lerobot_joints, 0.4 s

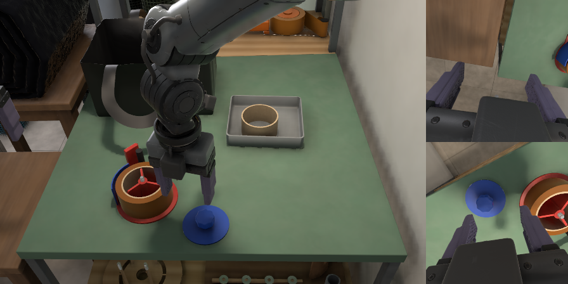R joints 71 67 -113 108 -53 -19 -39, 338 -371 876, 0 0 -100, 25 97 0, 67. L joints 10 -7 -38 101 1 -113 37, 392 -27 970, 0 0 -100, 0 -100 0, 94. Torso joints 551. Camera -97 -463 1397, 73 7 -68, 4 -100 -6
{"right_j1.pos": 70.9, "right_j2.pos": 66.7, "right_j3.pos": -112.7, "right_j4.pos": 108.1, "right_j5.pos": -53.0, "right_j6.pos": -18.7, "right_j7.pos": -38.8, "right_grip.pos": 71, "left_j1.pos": 9.5, "left_j2.pos": -7.0, "left_j3.pos": -37.6, "left_j4.pos": 100.8, "left_j5.pos": 0.9, "left_j6.pos": -112.7, "left_j7.pos": 37.3, "left_grip.pos": 100, "t1.pos": 551.0}

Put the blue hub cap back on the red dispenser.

{"right_j1.pos": 70.3, "right_j2.pos": 66.4, "right_j3.pos": -117.4, "right_j4.pos": 103.0, "right_j5.pos": -46.6, "right_j6.pos": -16.9, "right_j7.pos": -83.8, "right_grip.pos": 82, "left_j1.pos": 9.6, "left_j2.pos": -7.0, "left_j3.pos": -37.6, "left_j4.pos": 100.8, "left_j5.pos": 0.9, "left_j6.pos": -112.7, "left_j7.pos": 37.3, "left_grip.pos": 100, "t1.pos": 551.1}
